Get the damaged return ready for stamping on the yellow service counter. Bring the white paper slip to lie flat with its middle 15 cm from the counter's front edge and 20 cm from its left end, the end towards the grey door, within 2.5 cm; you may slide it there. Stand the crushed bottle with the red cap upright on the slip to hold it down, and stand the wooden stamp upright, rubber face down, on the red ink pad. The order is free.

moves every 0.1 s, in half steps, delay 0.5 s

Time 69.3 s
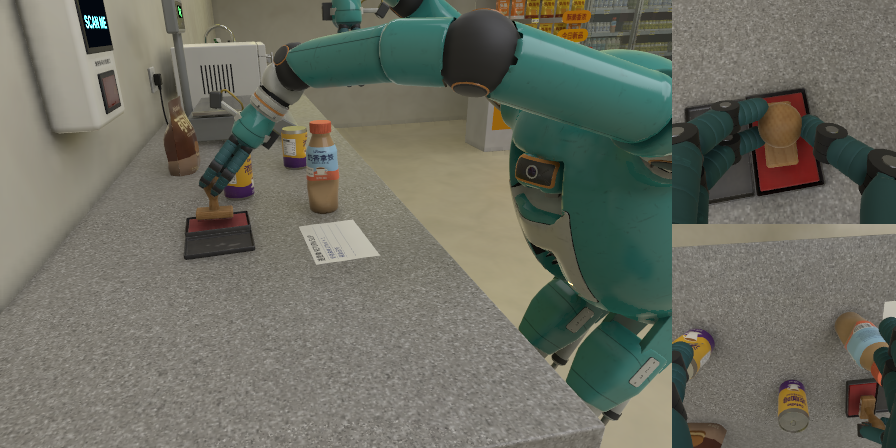C523 R504522494500600500518500402126t500425646i512574647m488574647e542485556 L447558441436577496494500600020t500518644i512481646m488480646e541508394

L500500500
hold
hold
hold
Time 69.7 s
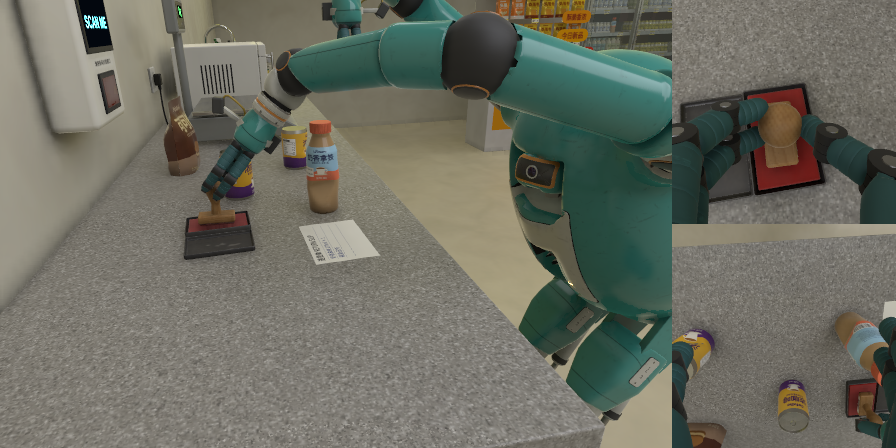C523 R504522494500600500518500402126t500425646i512574647m488574647e542485556 L447560441436577496494500600020t500518644i512481646m488480646e541509393

hold
hold
Lt500477489i500518493m500520492
Lt500492497i500506498m500507498
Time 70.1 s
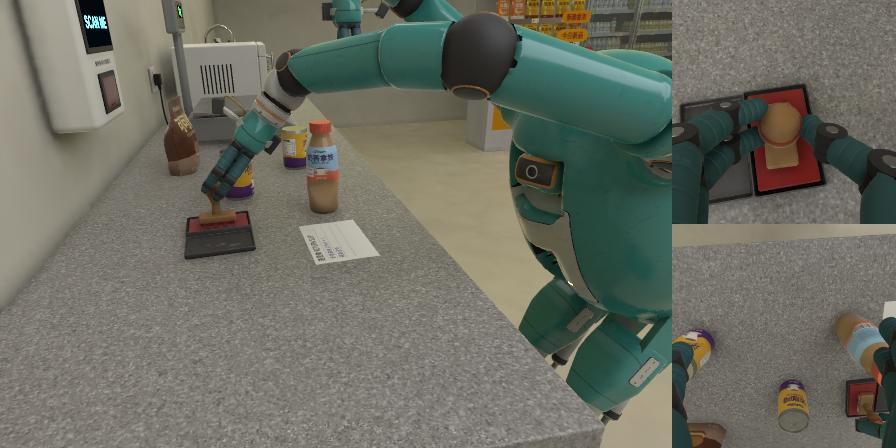C523 R504523494500600500518500402126t500425646i512574647m488574647e542485556 L447560441436577496494500600020t500518644i512481646m488480646e540509393

L502500501t500501500i500499500m500499500
Lt500502500i500498500m500498500
L500500500t500503500i500497500m500497500
Lt500503500i500496500m500496500
Lt500513500i500488500m500489500
Lt500511500i500490500
hold
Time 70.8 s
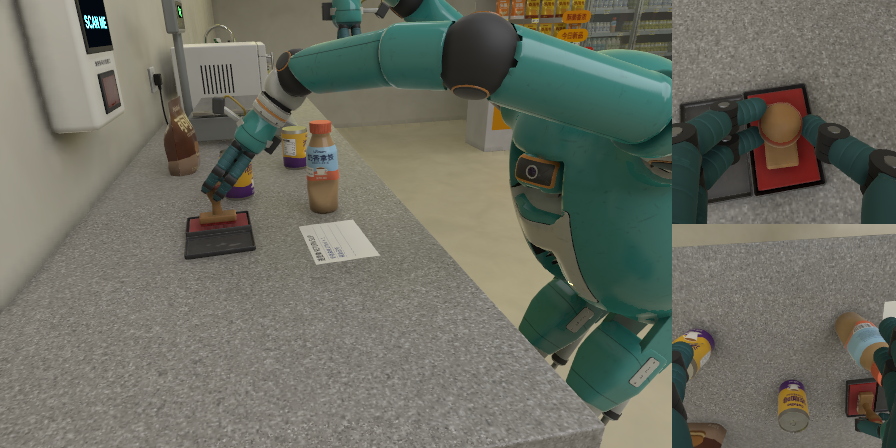C523 R504522494500600500518500402126t500425646i512574647m488574647e542485556 L447560441436577496494500600024t500520645i512479646m488479646e541509393

Lt500503500m500498500
hold
hold
L513480501t500503500i500498500m500498500
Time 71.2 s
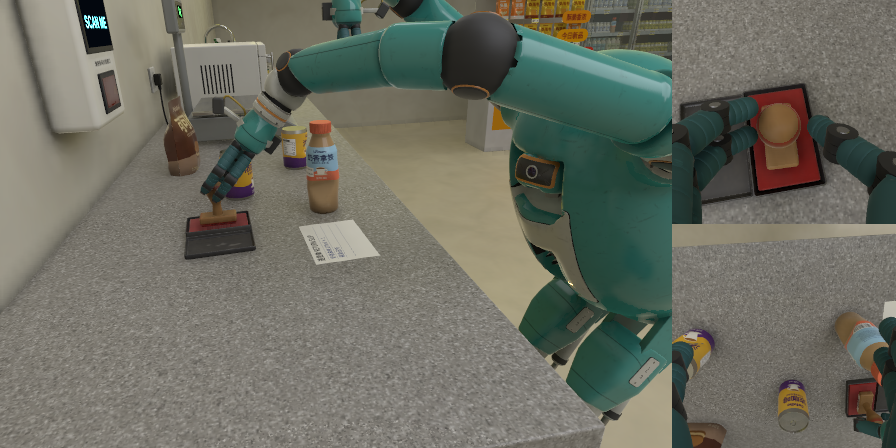C523 R504522494500600500518500402126t500425646i512574647m488574647e542485556 L447560441436577496494500600040t500529645i512472646m488471647e541509393

L529462499501500498500
L546452486500500494500i500498500
L559458472501500487500
L561476456501498477500
L559502446502498468500
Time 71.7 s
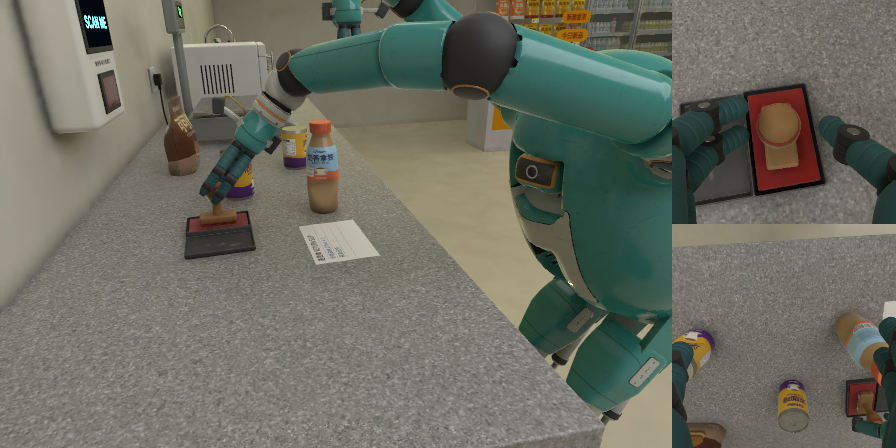C523 R504523494500600500518500402126t500425646i512574647m488574647e542485556 L448560441436577496494500600049t500534645i512467646m488467647e541509393

L560522442502500464500
L564532442502500462500
L570532455502500462500
L575534470502500462500
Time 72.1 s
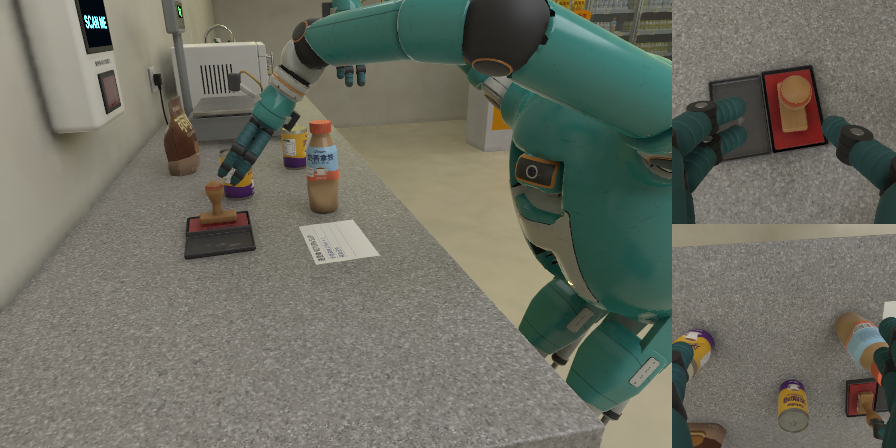C523 R504522494500600500518500402126t500425646i512574647m488574647e542485556 L458551437441581497494500600054t500536645i512466646m488466647e545502387

L581536487502500464500
L582536501502498464500e505504487
L573536506503498467500
L562540506502500473500
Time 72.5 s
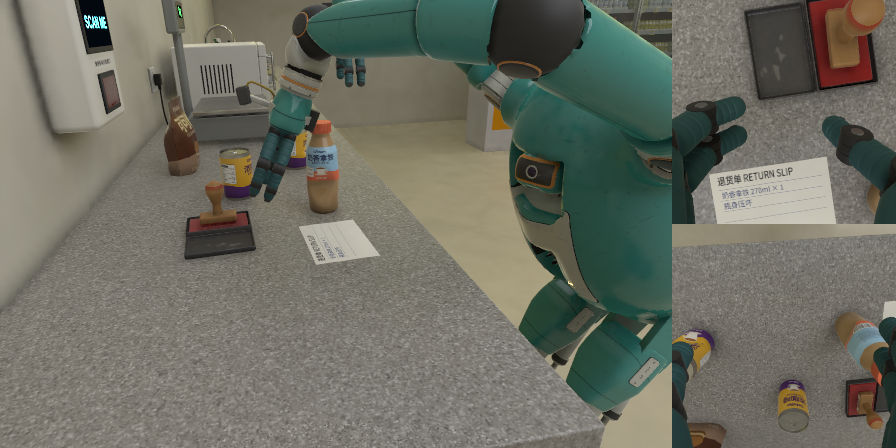C523 R504523494500600500518500402126t500425646i512574647m488574647e542485556 L473555425464593498494500600054t500536645i512465646m488466647e549502376

L543548505500500483500
L523548501
L510532502
hold
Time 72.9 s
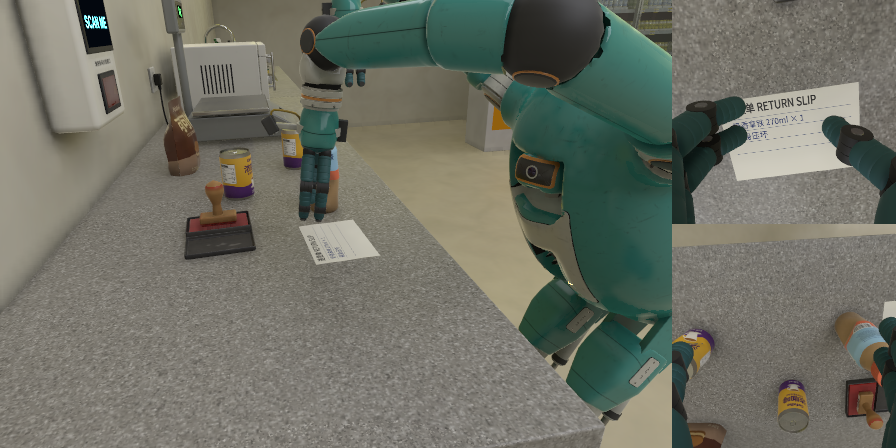C523 R504523494500600500518500402126t500425646i512574647m488574647e542485556 L491563423490599499494500600054t500536645i512465646m488466647e550503371

hold
hold
L498502499
L498506499
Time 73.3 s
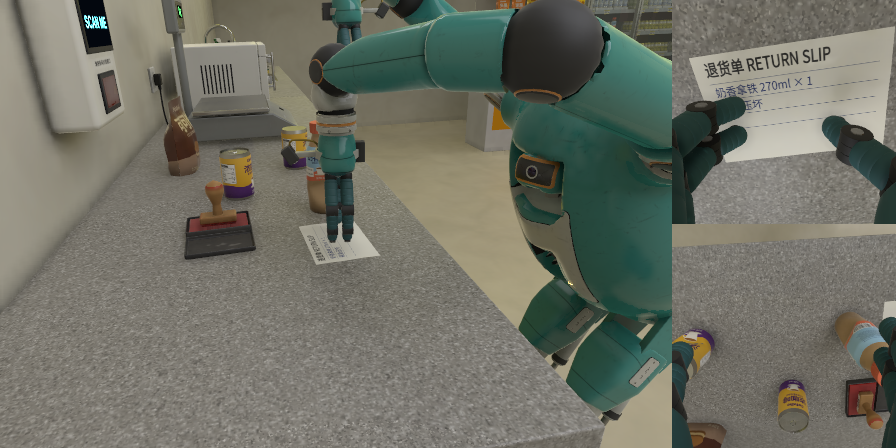C523 R504523494500600500518500402126t500425646i512574647m488574647e542485556 L499573423500600500494500600054t500536645i512465646m488466647e550507368

L500510500
L500512500
L500512500
L500512500
L500512500
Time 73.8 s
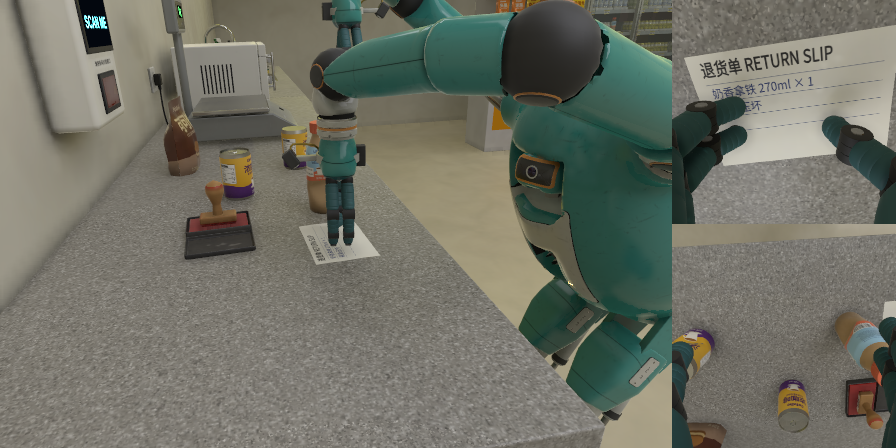C523 R504522494500600500518500402126t500425646i512574647m488574647e542485556 L499574424500600500494500600054t500536645i512465646m488466647e550508368

L500500500
Lt500500501
hold
hold
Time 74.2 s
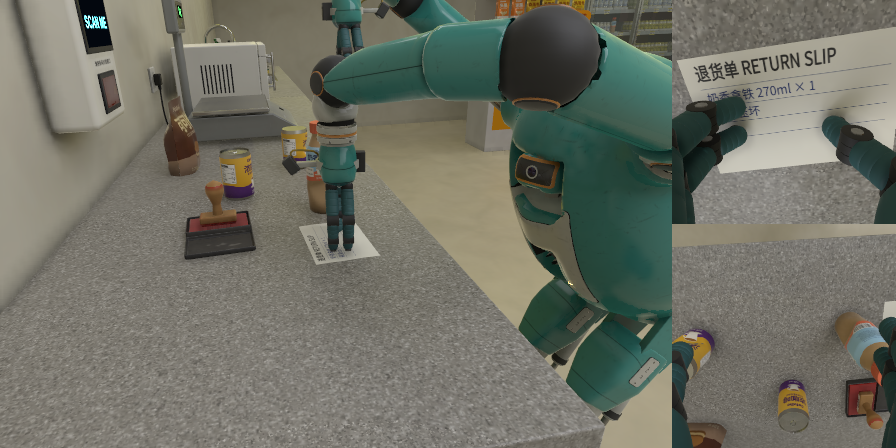C523 R504522494500600500518500402126t500425646i512574647m488574647e542485556 L499576424500600500494500600054t500536645i512465646m488466647e549508368

hold
hold
L501502498
L503504488
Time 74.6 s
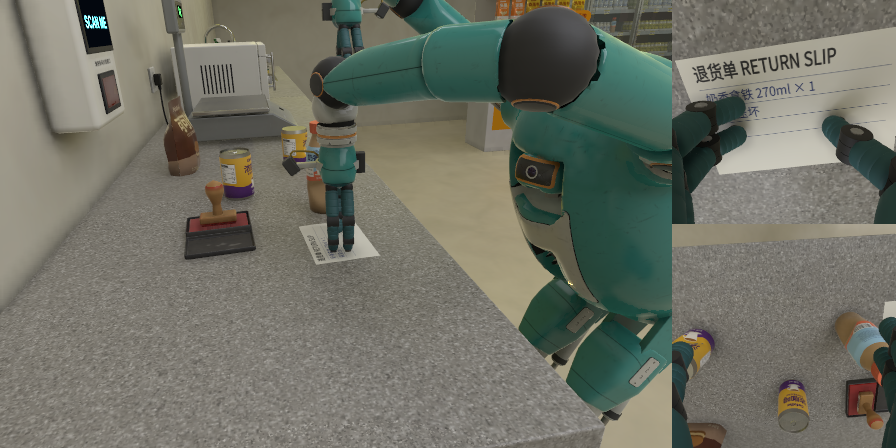C523 R504523494500600500518500402126t500425646i512574647m488574647e542485556 L499576424500600500494500600054t500536645i512465646m488465646e549509368

L505508476
L509508456
L514508434
L518508423
L519508417499500497500m500498501
L519508417
